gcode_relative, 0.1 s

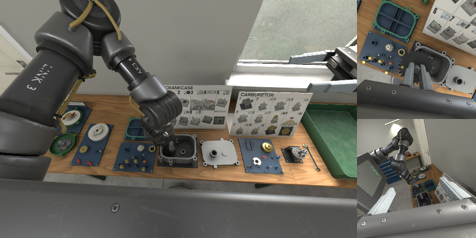R 411 -292 548, 10 97 -24, 99 -13 -8, 110. L 384 93 222, 30 7 -95, 20 -98 0, 14. Base. Head 3 56. Camera 121 2 750, 56 3 -83, 5 -100 0

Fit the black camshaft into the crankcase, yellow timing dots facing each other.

T2 G91 G1 X-0.1 Y-19.0 Z5.3 A0.1 B0.1 C-3.9 S0.0
